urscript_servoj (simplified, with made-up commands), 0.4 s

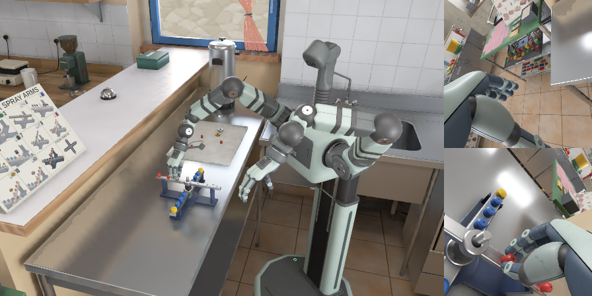R joints 130 4 -27 92 -47 -9 -32, 568 -261 111, 0 -1 -100, 81 58 -1, 7, tips 13 29 104, 20 49 105, 5 49 105, -9 36 47. L joints 167 39 38 103 60 -24 -34, 494 268 354, 0 0 -100, -100 0 0, 81, tips 13 10 103, 18 -89 104, 3 -89 105, -11 -90 102. Torso joints 729. Base. Camera 975 1039 1005, -38 -79 -49, -90 43 0
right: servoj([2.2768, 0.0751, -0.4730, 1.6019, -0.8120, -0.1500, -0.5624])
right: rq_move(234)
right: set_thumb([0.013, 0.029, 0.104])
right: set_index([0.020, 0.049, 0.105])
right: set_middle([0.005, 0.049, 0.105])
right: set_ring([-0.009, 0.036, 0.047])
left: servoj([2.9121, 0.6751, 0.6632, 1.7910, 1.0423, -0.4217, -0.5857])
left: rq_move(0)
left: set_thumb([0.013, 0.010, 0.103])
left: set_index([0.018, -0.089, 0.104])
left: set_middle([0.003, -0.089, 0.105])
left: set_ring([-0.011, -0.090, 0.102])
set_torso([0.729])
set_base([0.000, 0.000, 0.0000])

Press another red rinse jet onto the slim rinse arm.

right: servoj([2.2758, 0.0750, -0.4726, 1.6018, -0.8117, -0.1495, -0.5627])
right: rq_move(226)
right: set_thumb([0.013, 0.028, 0.104])
right: set_index([0.020, 0.050, 0.105])
right: set_middle([0.005, 0.050, 0.105])
